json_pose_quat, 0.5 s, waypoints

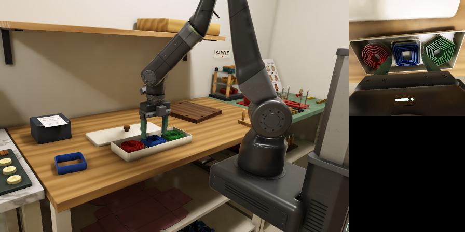R 401 183 915, 0 0 -100, 0 -100 0, 84. Base. Camera -310 741 1270, 70 -65 -30, -66 -75 6
{"arm": {"position": [0.401, 0.183, 0.915], "rotation": [0.001, 1.000, -0.001, 0.000], "gripper": 0.084}, "base": [0.000, 0.000, 0.000]}

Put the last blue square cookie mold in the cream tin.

{"arm": {"position": [0.412, 0.342, 0.945], "rotation": [0.001, 0.999, -0.052, -0.002], "gripper": 0.096}}
